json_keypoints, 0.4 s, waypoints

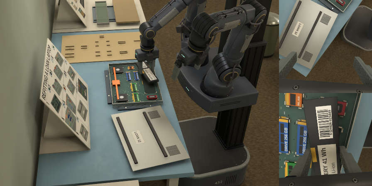R 369 -37 832, 0 0 -100, -100 -8 0, 53. L 359 412 1113, 11 -26 -96, -92 -39 0, 110. Base. Camera 866 1501 1907, -23 -76 -60, -96 28 1
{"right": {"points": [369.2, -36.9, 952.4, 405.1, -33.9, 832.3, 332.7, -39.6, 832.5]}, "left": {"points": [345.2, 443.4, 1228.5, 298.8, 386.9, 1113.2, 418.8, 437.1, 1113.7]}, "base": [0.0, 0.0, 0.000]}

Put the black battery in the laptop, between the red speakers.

{"right": {"points": [376.0, 10.4, 944.7, 407.3, 6.3, 824.7, 345.4, 16.4, 824.6]}, "left": {"points": [344.8, 443.2, 1228.4, 299.1, 386.5, 1113.0, 418.6, 437.8, 1113.7]}, "base": [0.0, 0.1, 0.000]}
